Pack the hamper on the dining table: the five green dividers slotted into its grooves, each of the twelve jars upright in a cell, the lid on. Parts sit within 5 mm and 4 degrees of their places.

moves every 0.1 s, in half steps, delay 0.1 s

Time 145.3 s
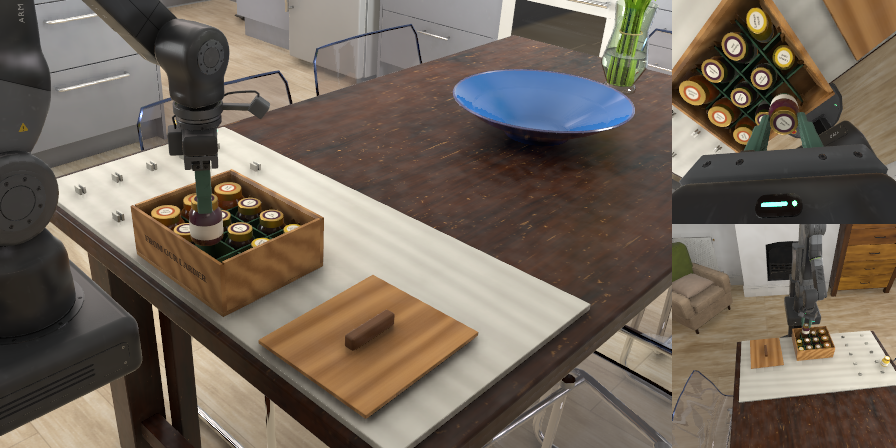C530 R454637498500600500517500401038e410502471

R498554499
R498550499
R500542500
R498532499
R498522499500500500510
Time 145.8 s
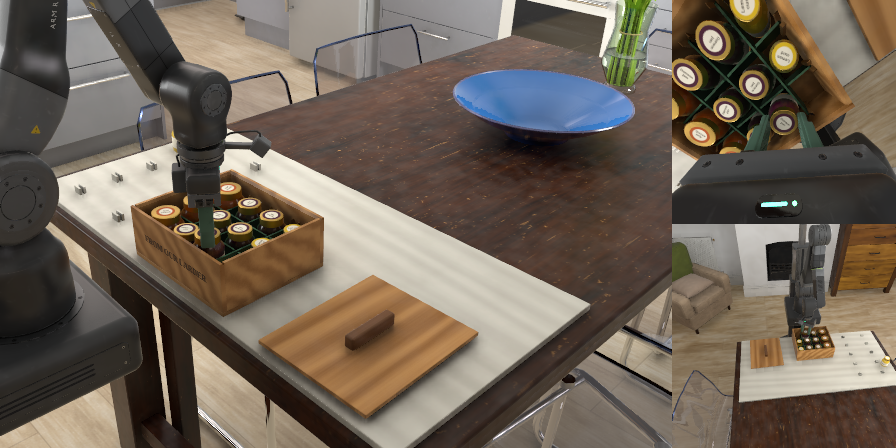C530 R454652498500600500517500401038e422507485

R498510499501500498504
hold
hold
hold
hold
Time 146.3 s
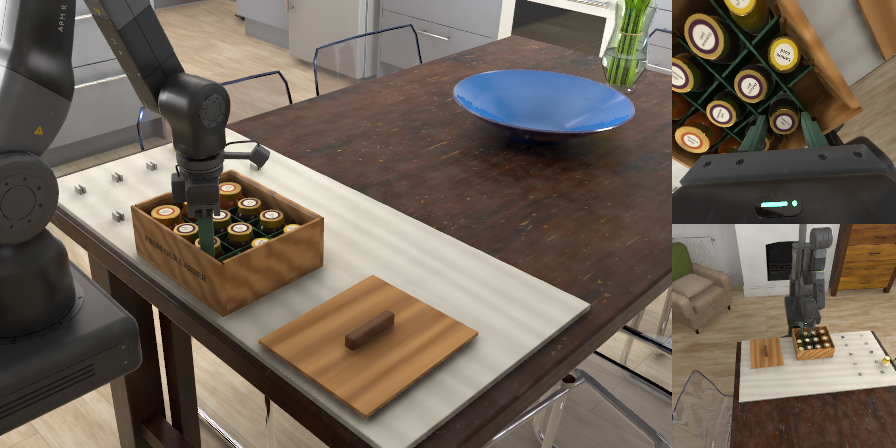C530 R454655498500600500517500401048e424509488

hold
hold
hold
hold
R500478500
R498458506500500500505
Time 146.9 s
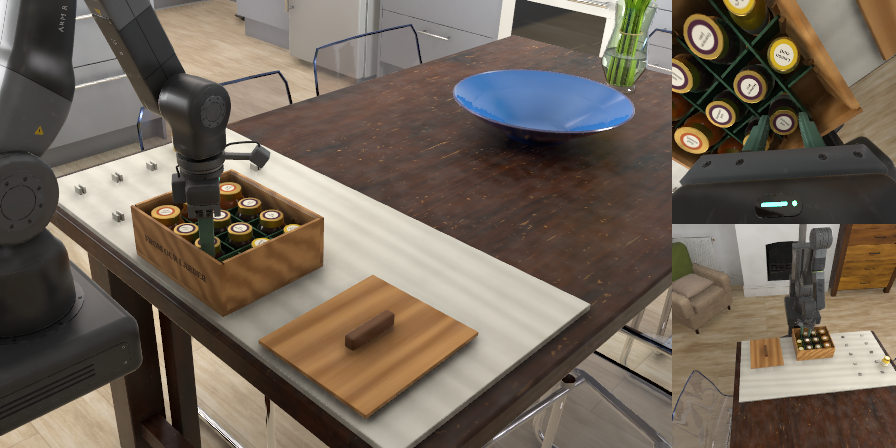C530 R454655498500600500517500401042e425509488

R489454534500504500500
R480462565499508502500
R475478589499510502500
R472494599500510500500
R472500602500510500500
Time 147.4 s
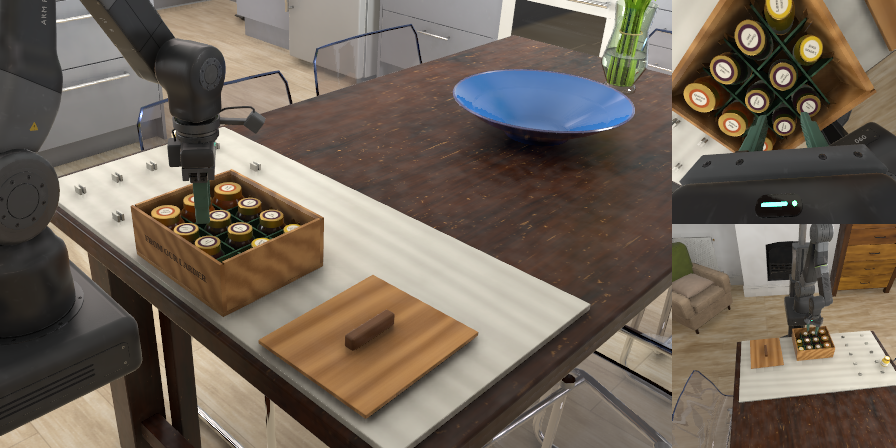C530 R450645511500600500512500401047e415505484

R471500601500510500500
R471500601502510501500
R472500599502510501500
R473500601502512501500
R473500601502512501500
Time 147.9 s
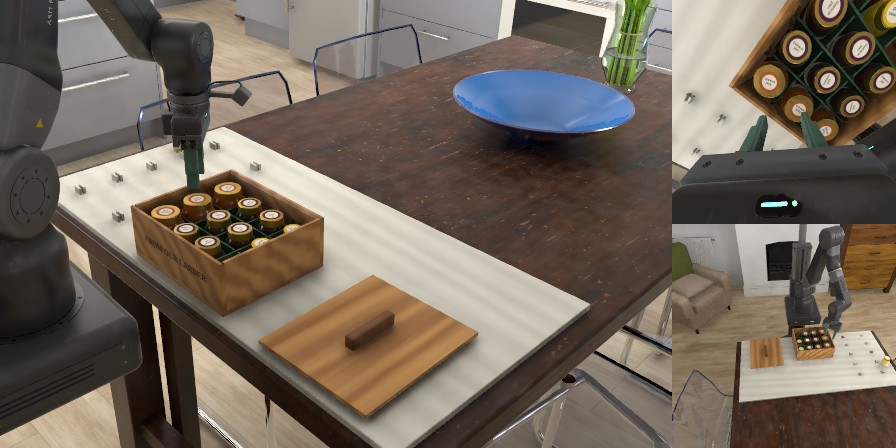C530 R443645539500600499502499400047e411510498

R472500599502510501500
R472500599503510500500
R472500599503510500500
R472498599500510500500
R472498599500510500500
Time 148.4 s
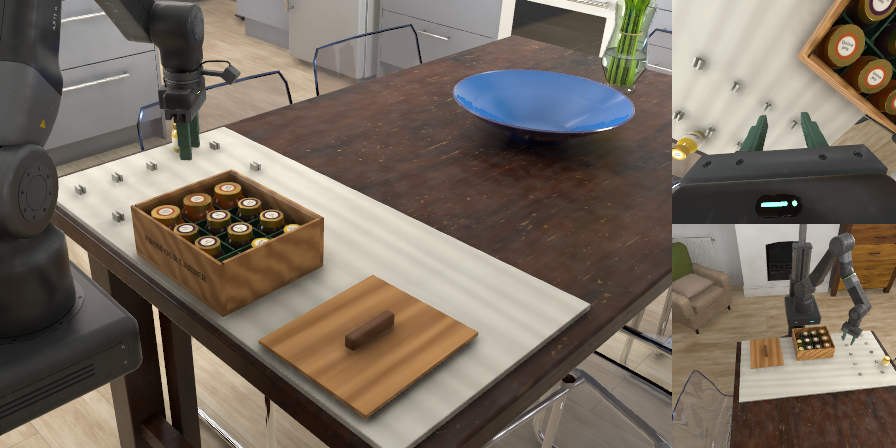C530 R435645568500600500491500400047e408517512

R473500598502510501500
R473500598502512501500
R472498599502512501500
R472498599503510500500
R473498598503510500500
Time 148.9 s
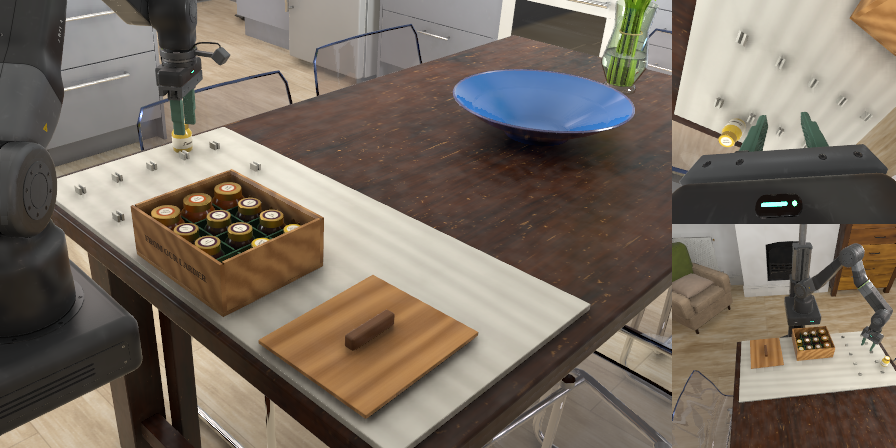C530 R427645596500600499481499402047e404528528

R474498596500510500500
R474498593500510500500
R476500577503508500500
R482502557503506500500
R491510528
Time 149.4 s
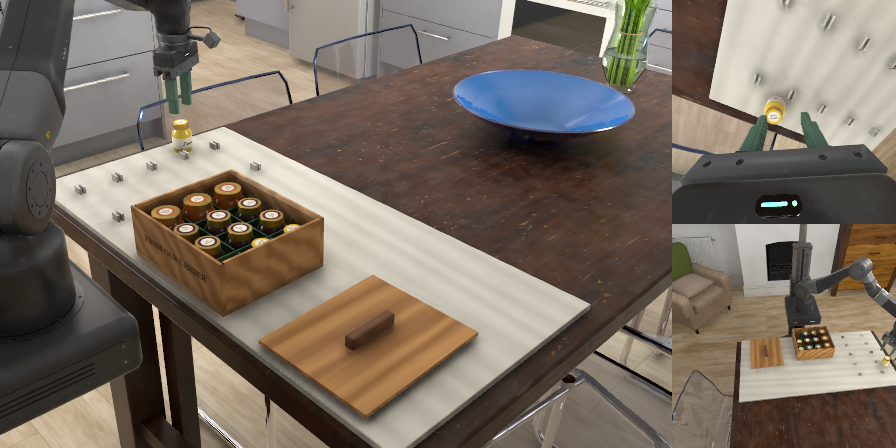C530 R420645622500600499472500404047e401544542

R498516509
R501510498
hold
hold
hold
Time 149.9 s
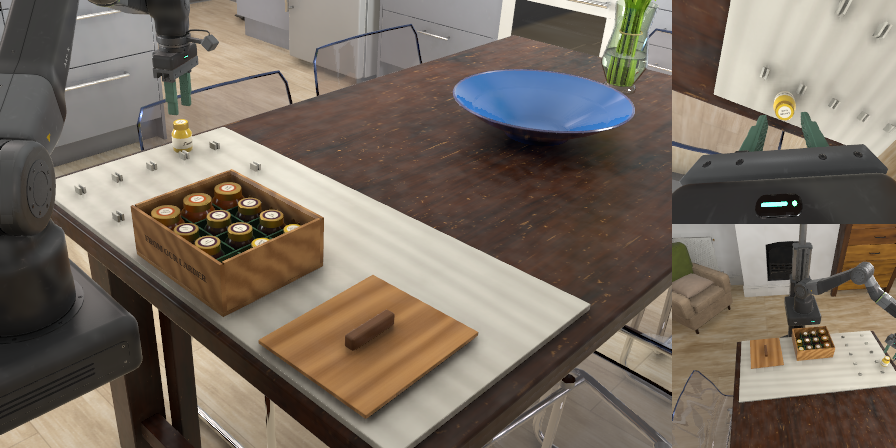C530 R419648626500600500471500404047e400548545

hold
hold
R501496496
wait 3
R498518496
R498538496
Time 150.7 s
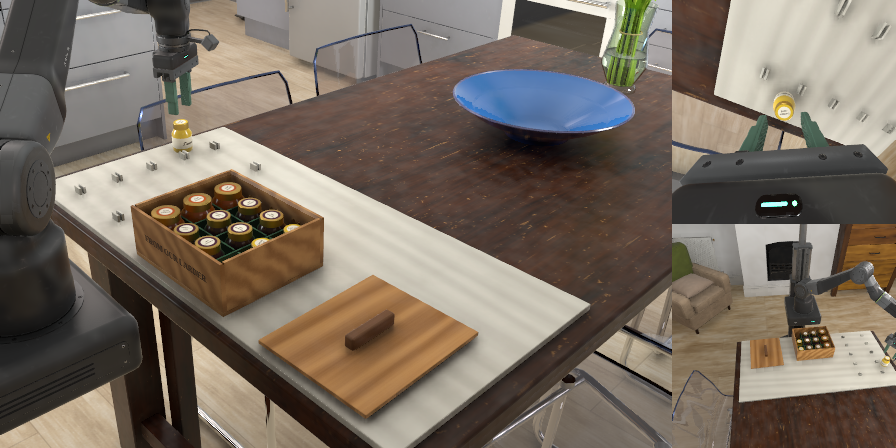C530 R419648626500600500471500404047e400548545

R500540497
R500530497500500500460
R501516496500500500460
R501506496500500500460
R500500497
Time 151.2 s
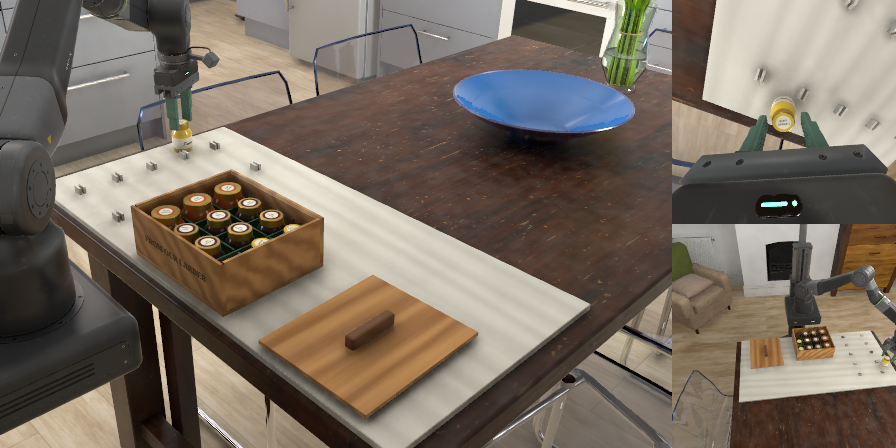C530 R419657626500600500471500404047e400552547

hold
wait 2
R500498497500500500468
hold
hold
R501478496
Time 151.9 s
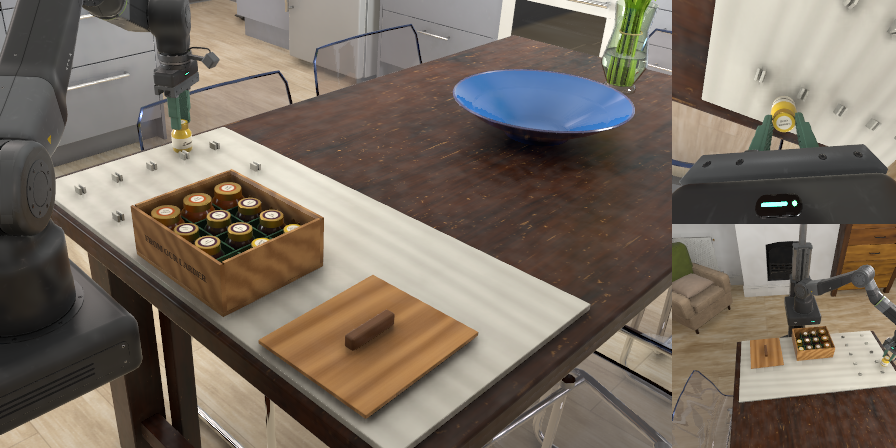C530 R419657626500600500471500404031e400552547

R500452493502500501500
R505424484502502501500
R510408470
R516410449500504500500
R519424432500506500500
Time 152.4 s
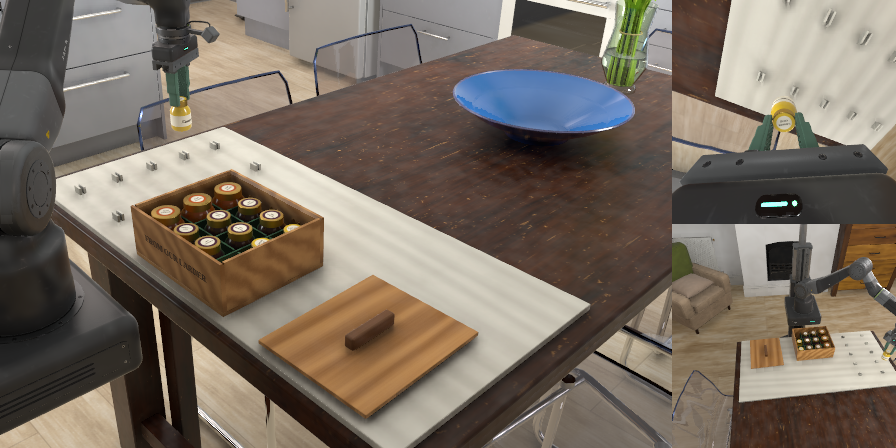C530 R421640621500600500469500405031e401543541

R525442418500506500500
R529458409498508499500
R531472403497508500500
R533484402500508500500
R534492400500508500500
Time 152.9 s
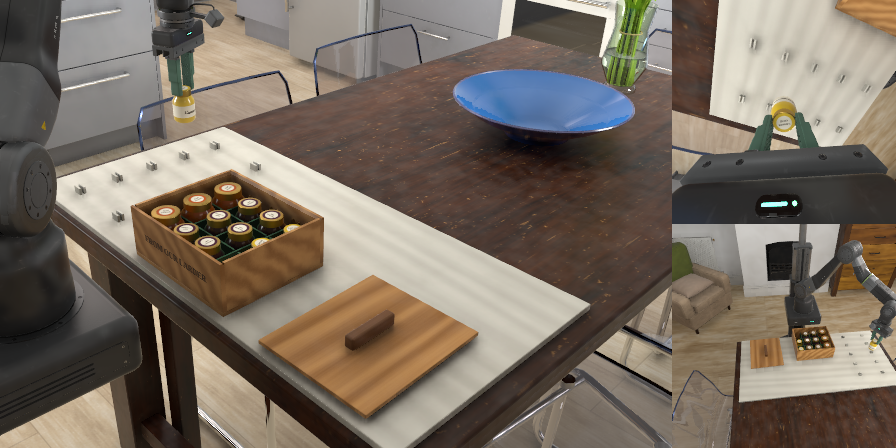C530 R428628597500600500463500407031e403524523

R532496399500508500500
R531498400500510500500
R531498400498510499500
R532496399497508500500
R532496399499508502500
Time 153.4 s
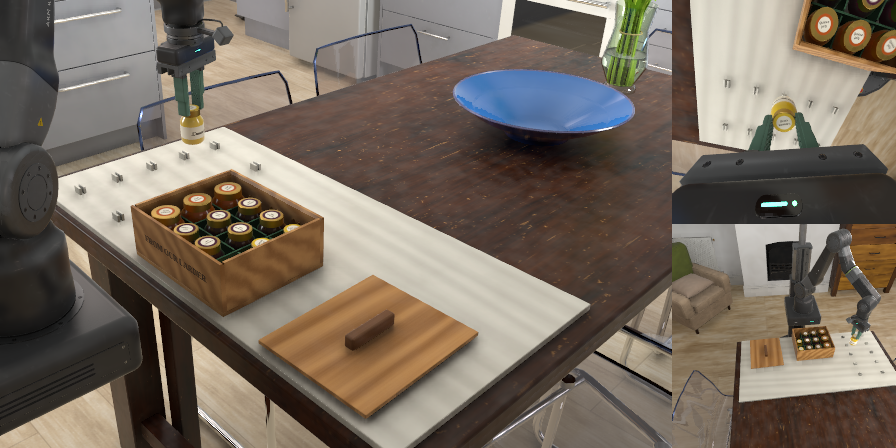C530 R437628570500600500455500411031e407513505

R532498399500508500500
R532498399498508499500
R531498400498508499500
R531498400500508500500
R532498399500508500500
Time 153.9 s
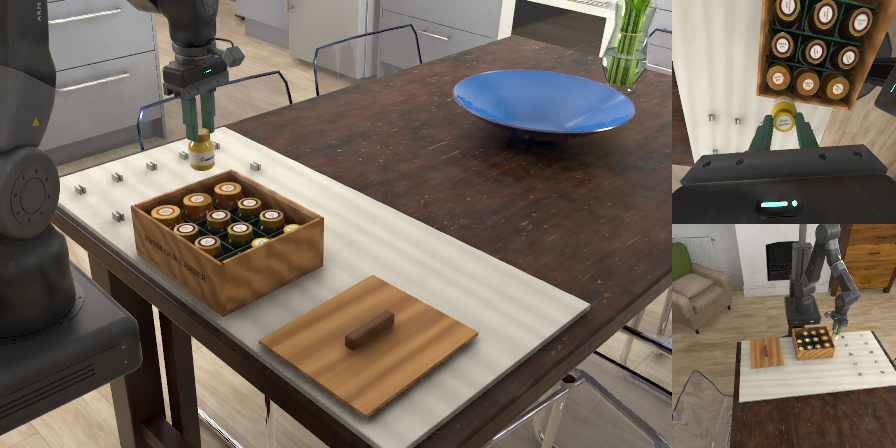C530 R446628542500600500448500414031e408506488

R533498402498508499500
R533498402498508499500
R533498402498508499500
R531498400500508500500
R531498400500508500500
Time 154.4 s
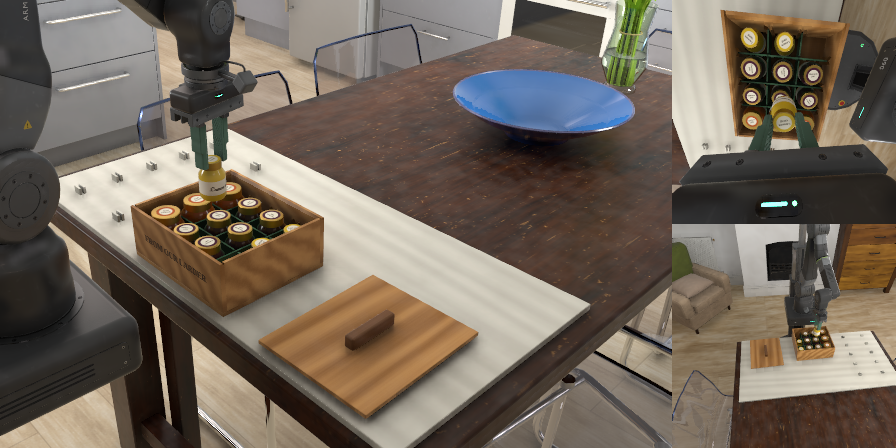C530 R455628515500600500442500419031e408502473

R533498402498508499500
R533498407498508499500
R527500422498506499500
R519504442498506499500
R512512469
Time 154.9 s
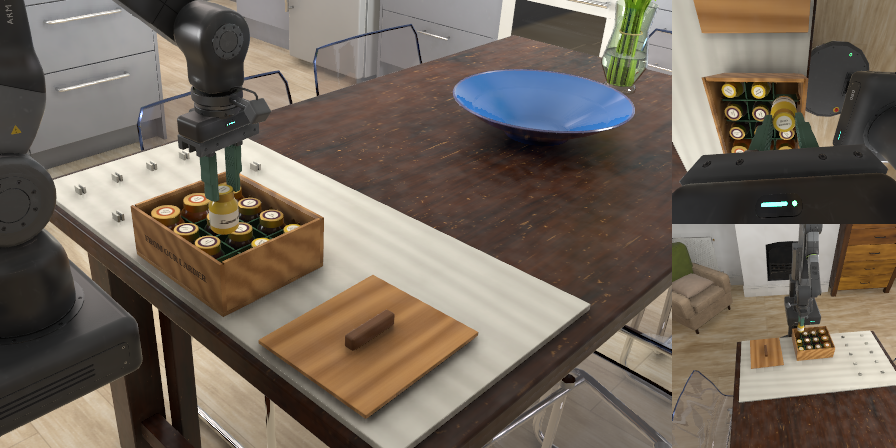C530 R462628490500600501436501423031e407500464

R504516491
R502510501
R499502502
hold
hold
hold
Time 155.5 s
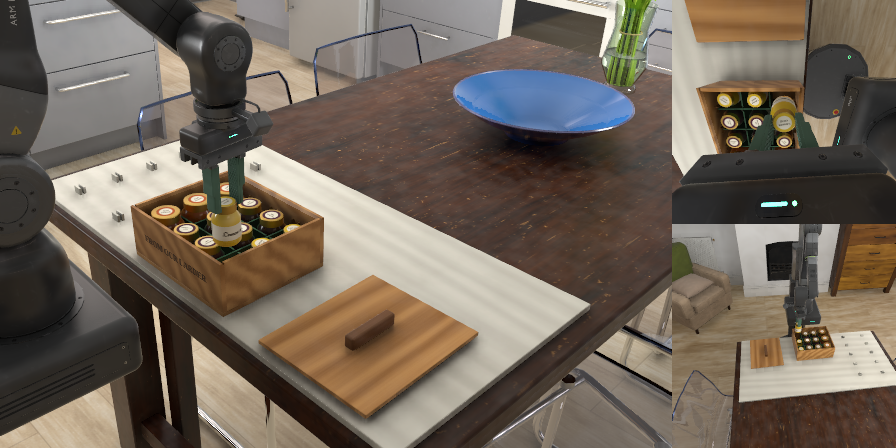C530 R463631488500600500435500424031e409501465

hold
R499500502
hold
hold
R500500500
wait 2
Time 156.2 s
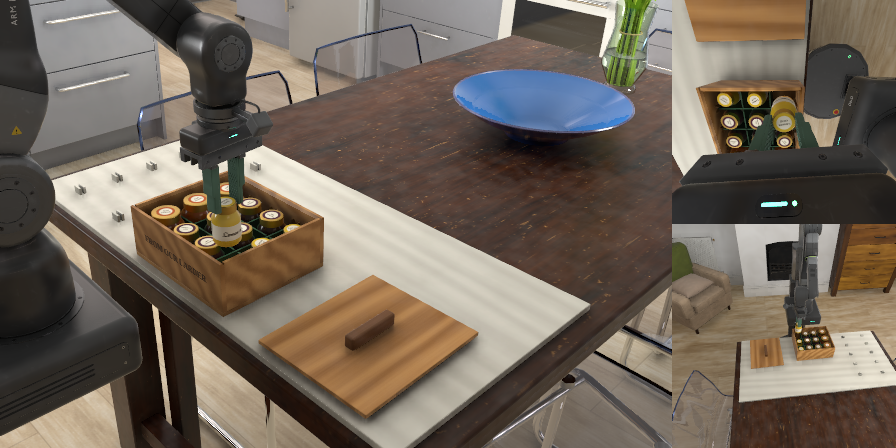C530 R463631488500600500435500424031e409501465

R498514499
R500532497
R501544498
R500550500
R499554502
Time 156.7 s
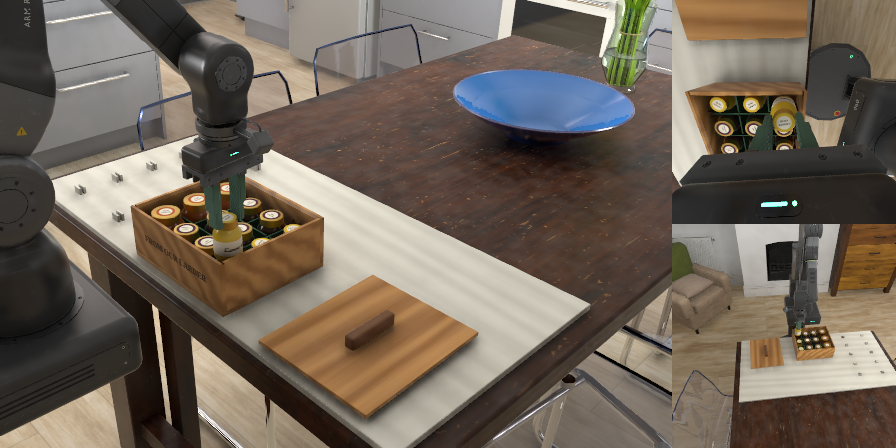C530 R463639488500600500435500424031e415502469

R498554499
R498550499
R498544499
R498532499
R498522499500500500510
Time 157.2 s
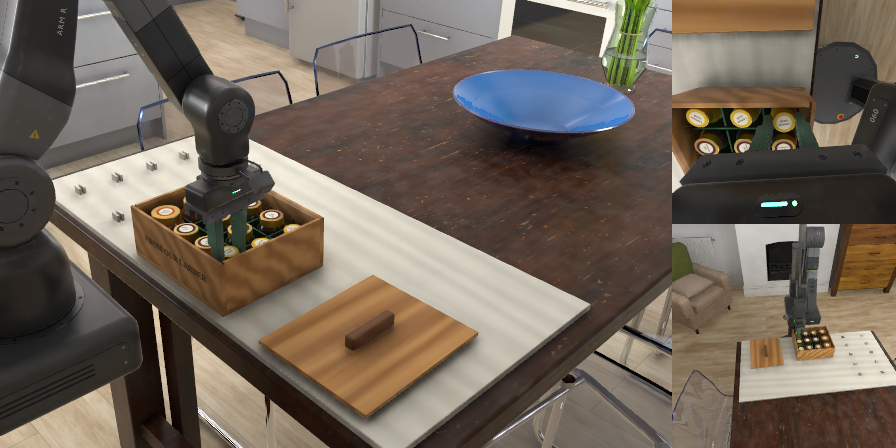C530 R463653488500600500435500424031e429508481

R498510499500500500504
hold
hold
hold
hold
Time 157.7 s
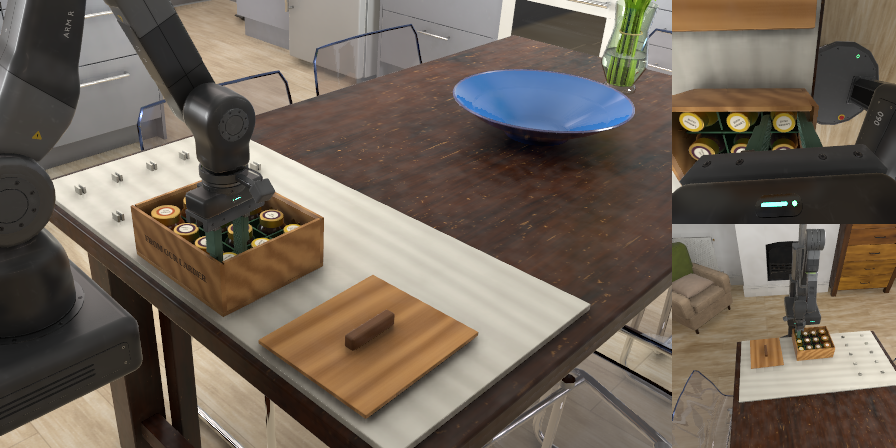C530 R463655488500600500435500424035e432509483

R500500500
hold
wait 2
R498476499
R504452498500496500500
R521432489500482500500
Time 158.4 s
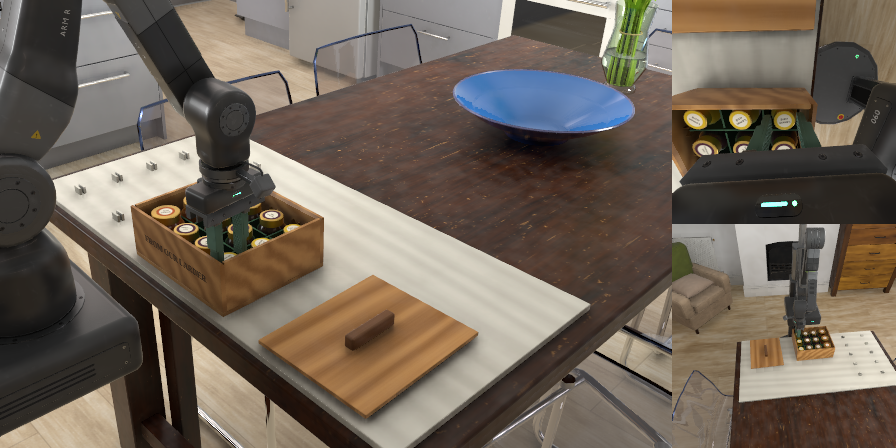C530 R463652488500600500436500423035e430508482

R545430477500462500500
R571452463500444500500
R588480457500430500500
R595496455498424499500
R594500453498422499500
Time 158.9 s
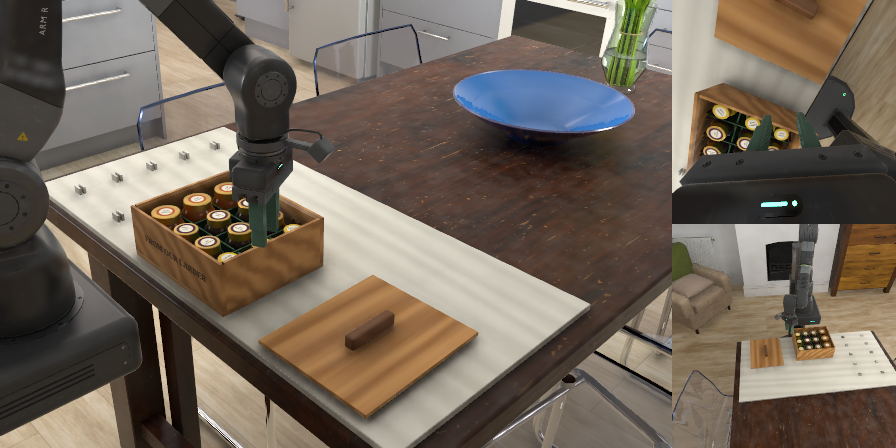C530 R481639480500600501478501402035e426505471

R594502453498422499500
R594502453498422499500
R594504453498424499500
R590506455498426499500
R572514465498440499500
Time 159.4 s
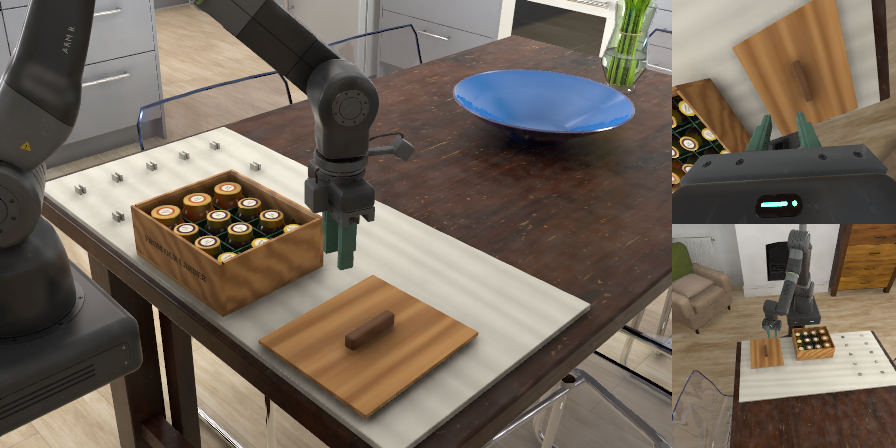C530 R507640467500600500550501413035e444511468

R549522475498458499500
R525524487498476499500
R505520496
R497510500
hold
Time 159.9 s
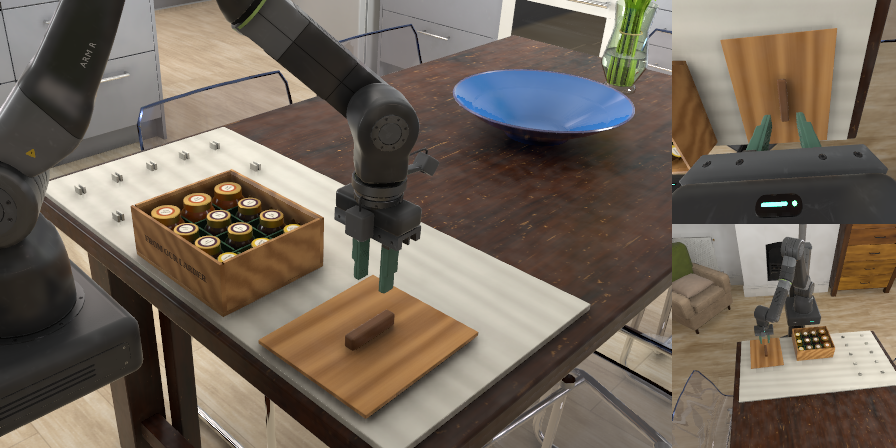C530 R516646462500600500572500430035e455517466

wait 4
R496498499
hold
hold
hold
R497512500
